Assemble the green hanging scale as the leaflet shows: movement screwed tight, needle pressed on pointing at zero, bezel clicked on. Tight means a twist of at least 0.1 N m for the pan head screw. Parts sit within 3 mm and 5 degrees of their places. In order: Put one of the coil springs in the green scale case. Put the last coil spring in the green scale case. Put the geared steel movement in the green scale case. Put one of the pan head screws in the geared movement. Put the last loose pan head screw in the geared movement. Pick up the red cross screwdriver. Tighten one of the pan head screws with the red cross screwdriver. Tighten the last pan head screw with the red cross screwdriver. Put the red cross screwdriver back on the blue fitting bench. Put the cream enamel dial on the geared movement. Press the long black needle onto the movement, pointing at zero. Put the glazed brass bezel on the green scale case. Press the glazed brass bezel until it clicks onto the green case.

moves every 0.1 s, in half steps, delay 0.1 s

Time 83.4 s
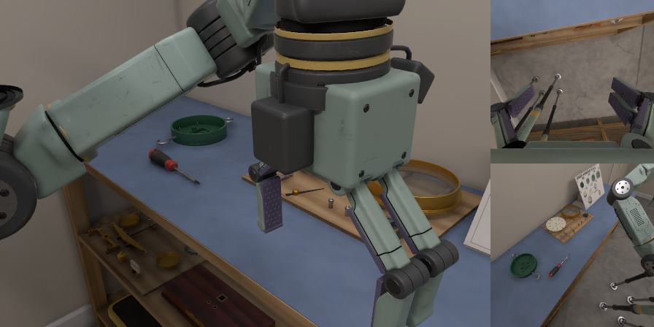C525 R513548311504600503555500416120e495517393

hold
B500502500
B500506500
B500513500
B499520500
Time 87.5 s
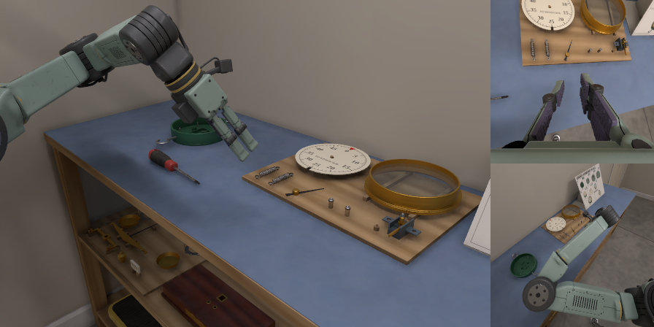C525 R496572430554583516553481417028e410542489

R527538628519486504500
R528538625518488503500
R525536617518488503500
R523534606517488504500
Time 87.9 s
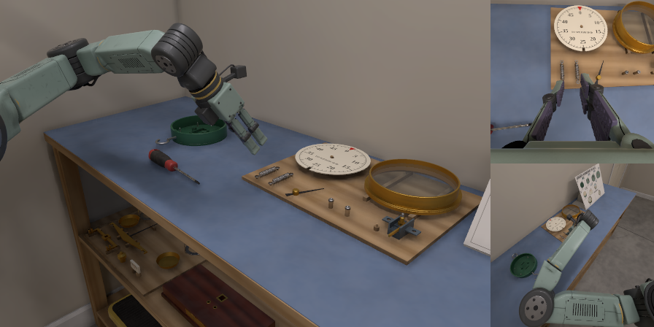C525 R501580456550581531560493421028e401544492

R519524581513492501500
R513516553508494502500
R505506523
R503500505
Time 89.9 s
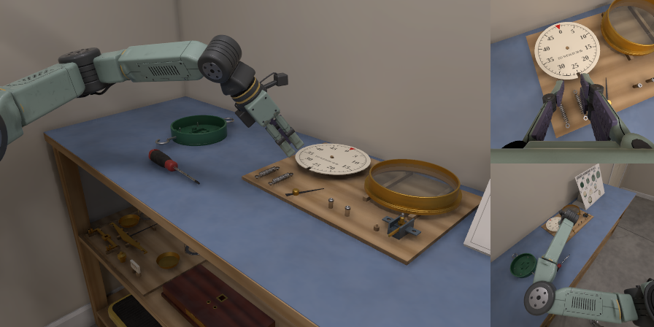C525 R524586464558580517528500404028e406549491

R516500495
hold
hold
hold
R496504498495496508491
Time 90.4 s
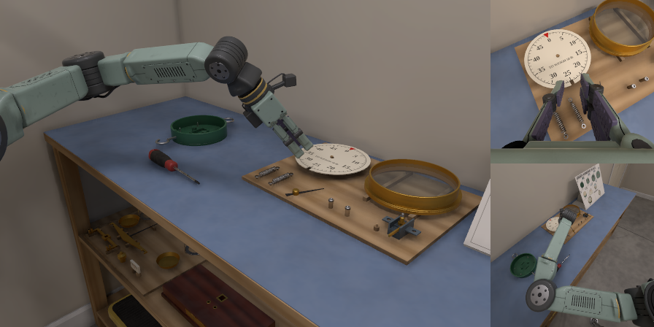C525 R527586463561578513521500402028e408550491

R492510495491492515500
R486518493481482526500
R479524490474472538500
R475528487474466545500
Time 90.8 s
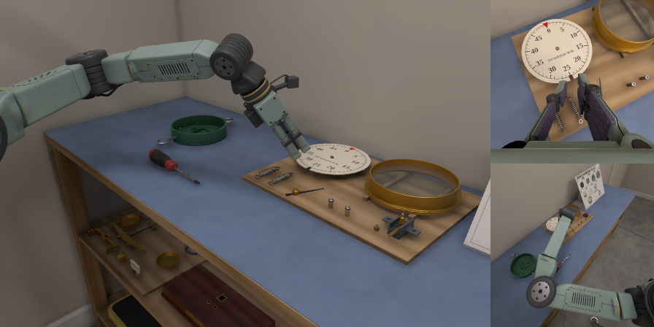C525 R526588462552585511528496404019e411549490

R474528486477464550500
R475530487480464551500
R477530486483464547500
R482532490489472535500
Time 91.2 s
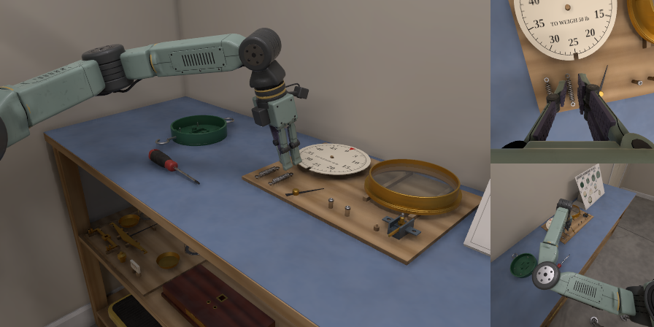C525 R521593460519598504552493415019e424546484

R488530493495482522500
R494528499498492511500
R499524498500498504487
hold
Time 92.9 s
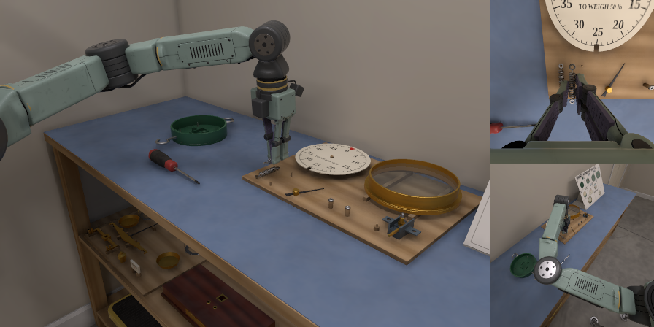C525 R514590465508599507565500424012e425543483

R432496612524498468500
R432498612522498472500
R433498610513498482500
R429498612
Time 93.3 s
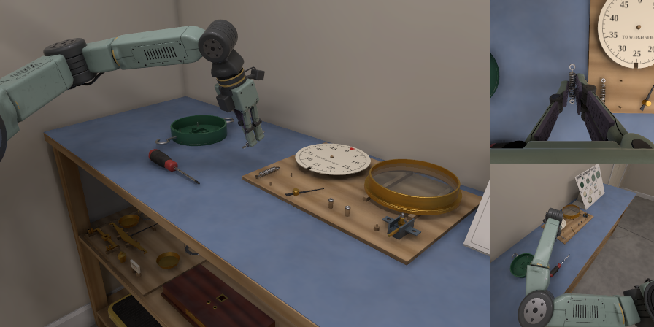C525 R500589487529593523566498424012e399544492

R430498609495498508500
R426500611487498518500
R427500609478498528500
R428502606472498534500
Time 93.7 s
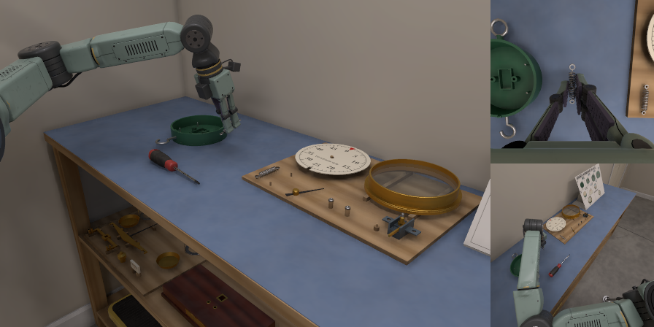C525 R486588510523596518566498425012e383545493

R437508590474498533500
R449516573480500527500
R470532545489500516500
R486544523497500509500
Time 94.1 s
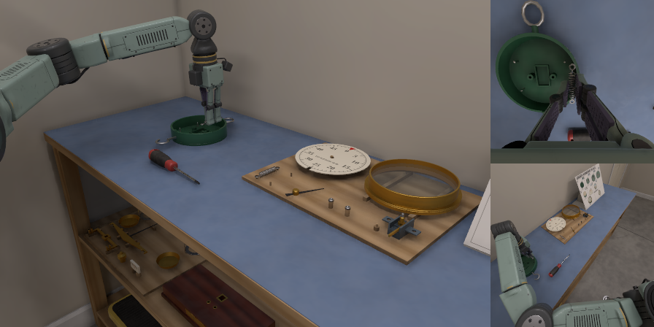C525 R473590527502600501567499426012e388543493

R498542504500500504500
R500528500
R500514500
hold
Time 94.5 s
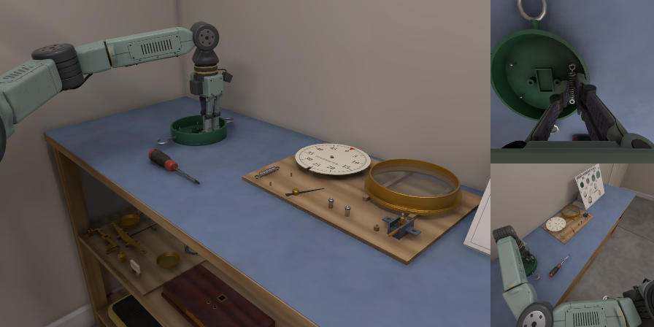C525 R472598529500600500567500426012e390546493

hold
R500510500
R500518500499500498500
R500522500e497522502
R500518500e496518500
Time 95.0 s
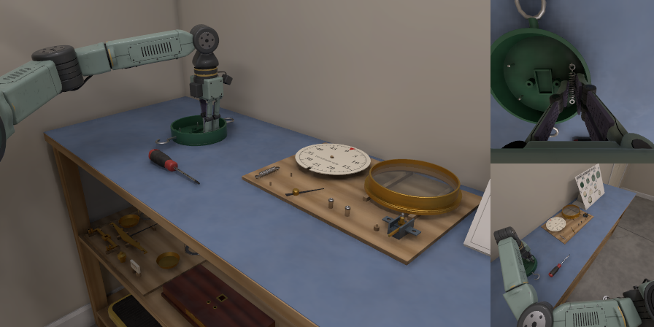C525 R472600529500600500567500426012e390548494

R500512500
hold
hold
hold
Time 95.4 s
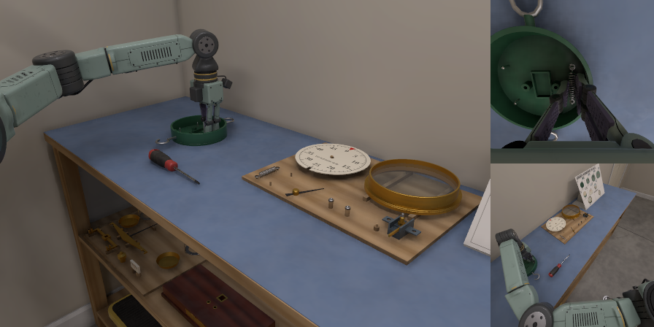C525 R472602529500600500567499426012e389550494

R500500500500500500515
R500500500500500500504
R500488500
R500464500
R506440491503500498512
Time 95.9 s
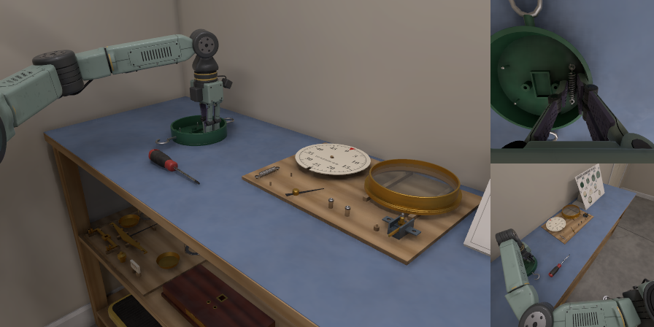C525 R472602529500600500567499426016e389550494

R516428473506500491500
R532440446514502481500
R550466415521502470500
R563486395527502461500
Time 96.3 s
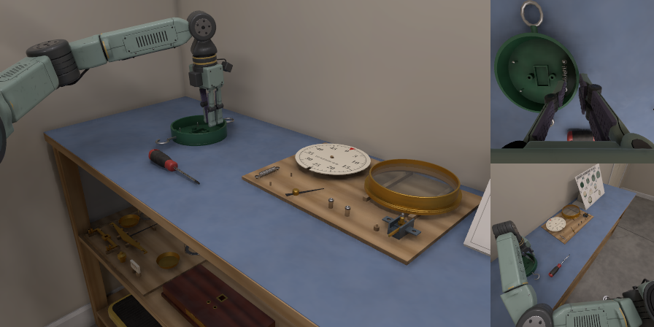C525 R476589524507600505567499426027e387544493

R569494385528502458500e463520502
R569492385529504460500e482518502
R568494388527504461500e506514501
R568498388524502468500e525508503
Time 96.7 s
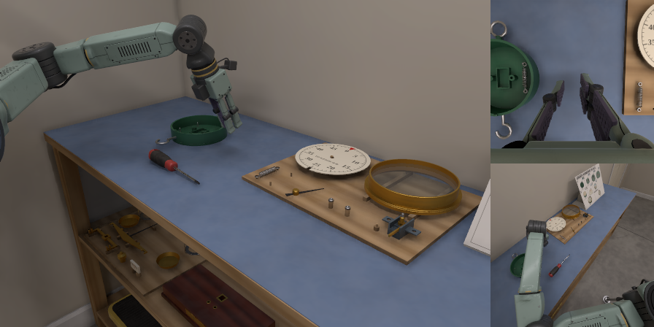C525 R489586502533591524565497424028e380546493

R567502386520502475500e559504500
R564510388515500486500
R557516397509498496500
R548516415506498501500
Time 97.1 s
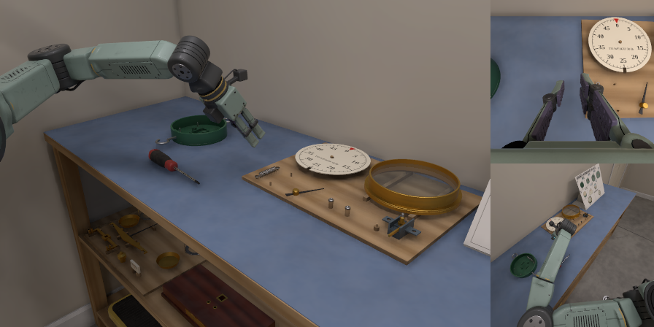C525 R502587479549579537564497423028e391546493

R529512446
R514506474501500502500
R505502490
hold
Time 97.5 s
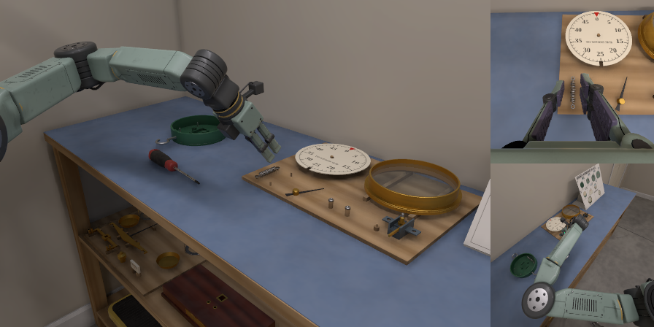C525 R509589466548578540565499424028e405545491

hold
hold
hold
R501504502494500506491
R499508503490500514500
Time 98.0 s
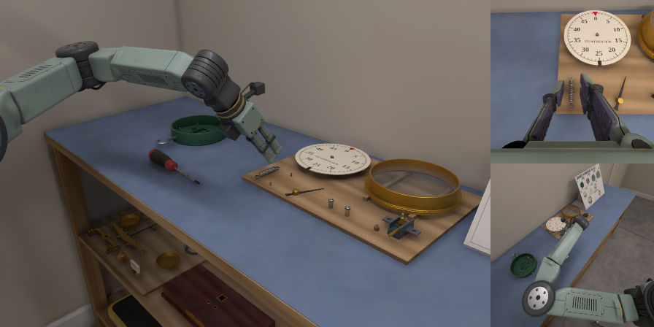C525 R510590465547579540564500424028e405545491

R502512503482500524500
R502516503473500532500
R505518504467500538500
R503520505467500540500
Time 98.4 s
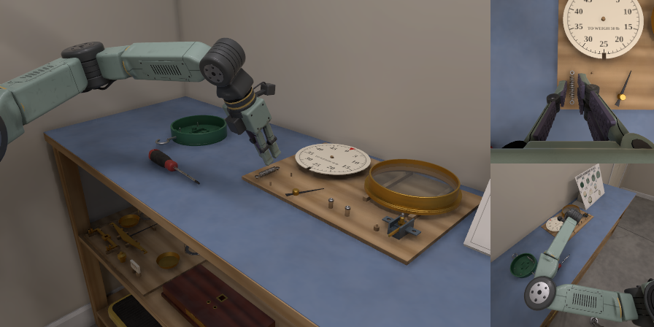C525 R510592466531591527565500424019e409545490

R502520503467500540500
R501520502467500538500
R501522502475500528500
R501526502485500517500
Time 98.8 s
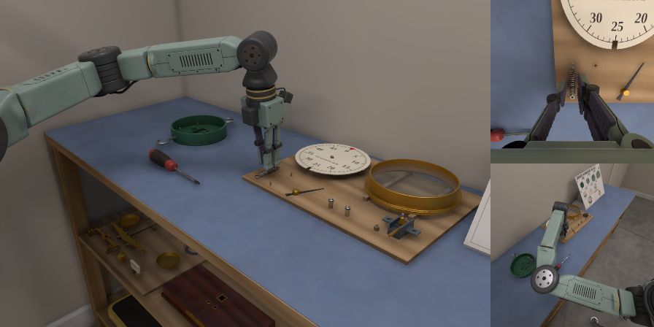C525 R510596467505600504565499424019e419547486

R500528500
R500524500499500503488
R500514500
hold
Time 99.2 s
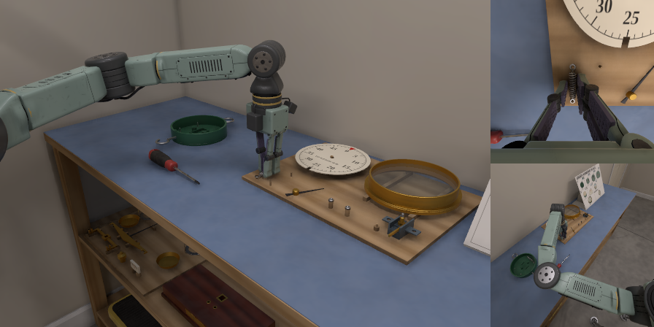C525 R510602467500600499564500424014e422550485

hold
hold
hold
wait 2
R500476500
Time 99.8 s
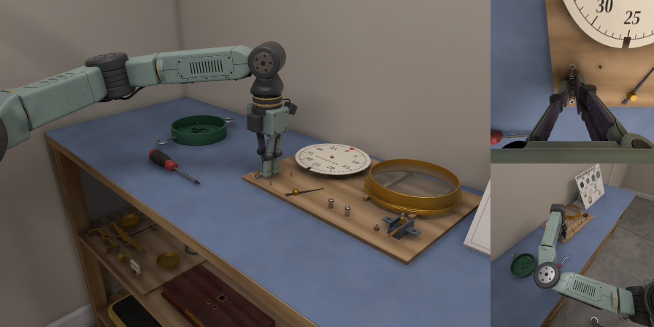C525 R511602467500600500564500424012e423550485

R498450504502500499500
R487428520507500493500
R473422543513498487500
R455426574522498479500
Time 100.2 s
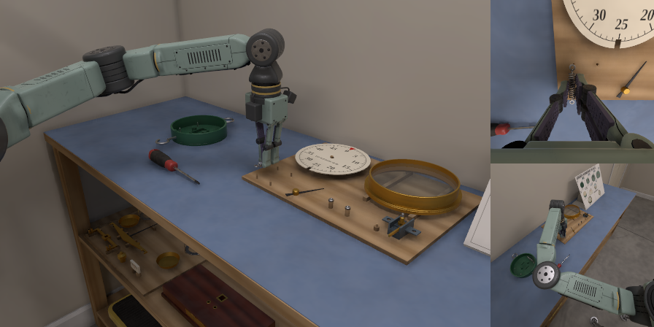C525 R510593468502600502564500423012e421546485

R441440593528498473500e390478532
R433450603531498471500
R434454601529498472500
R434460601524500478500
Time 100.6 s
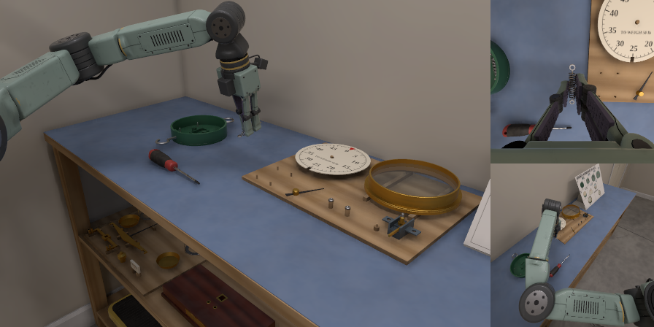C525 R499580486519596520566502425012e400540491

R434472601518500484500
R431486604
R431496604503498498500
R431510599492498505500
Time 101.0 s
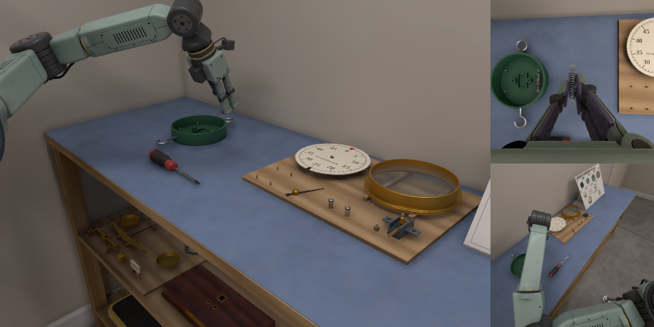C525 R485574507531589532566504425012e378541493

R432522598484498512500
R431536599478498521500
R429544600473498529500e524510504
R429548597470498531500
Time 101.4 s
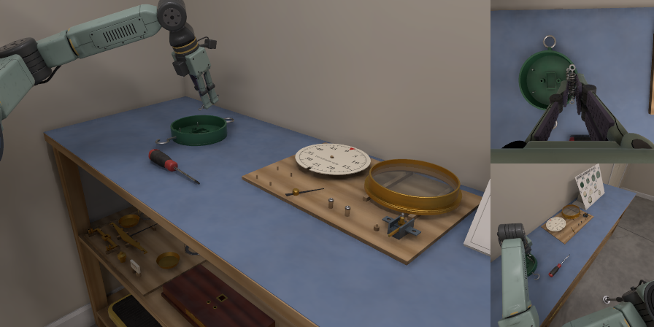C525 R471578527524594524567502426012e371543492

R434550590469498529500
R447552572477498524500
R463554550486498519500
R483554525495500510500
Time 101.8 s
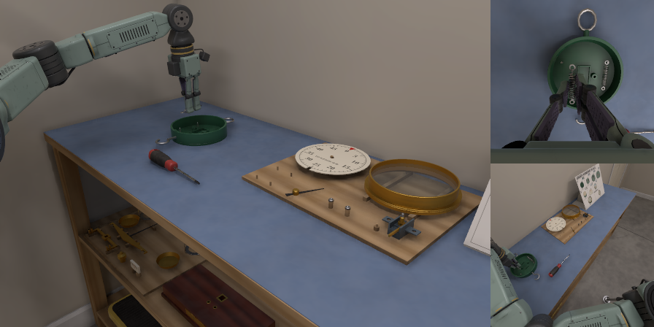C525 R457588545505600503568499426012e382545493

R494552509
R498536501
R500518500500500500500
hold
